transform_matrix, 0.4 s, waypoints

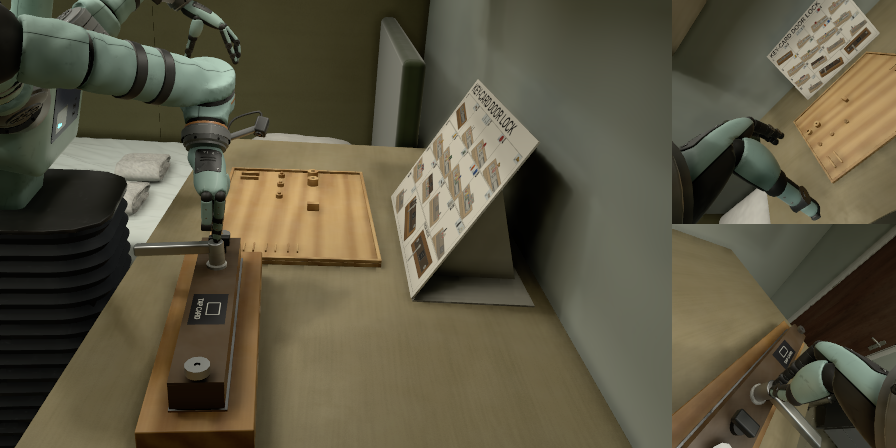R 420 -432 951, 0 0 -100, 0 -100 0, 0, tips 13 33 105, 14 42 105, 5 36 61. L 383 131 1084, 0 0 -100, -100 0 0, 81, tips 13 10 103, 18 -89 104, 3 -90 105. Base. Camera 474 -1218 1327, 13 90 -41, 99 -12 5
right matrix: 1.000 0.001 -0.001 0.420 0.001 -1.000 -0.003 -0.432 -0.001 0.003 -1.000 0.951; gripper: 0.000; thumb: 0.013 0.033 0.105; index: 0.014 0.042 0.105; middle: 0.005 0.036 0.061
left matrix: -0.001 -1.000 0.004 0.383 -1.000 0.001 0.002 0.131 -0.002 -0.004 -1.000 1.084; gripper: 0.081; thumb: 0.013 0.010 0.103; index: 0.018 -0.089 0.104; middle: 0.003 -0.090 0.105
base: 0.000 0.000 0.000

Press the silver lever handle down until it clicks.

right matrix: 1.000 0.000 -0.005 0.419 0.000 -1.000 -0.003 -0.431 -0.005 0.003 -1.000 0.935; thumb: 0.016 0.062 0.091; index: 0.019 0.016 0.090; middle: 0.005 0.036 0.057
left matrix: -0.001 -1.000 0.003 0.383 -1.000 0.001 0.002 0.133 -0.002 -0.003 -1.000 1.084
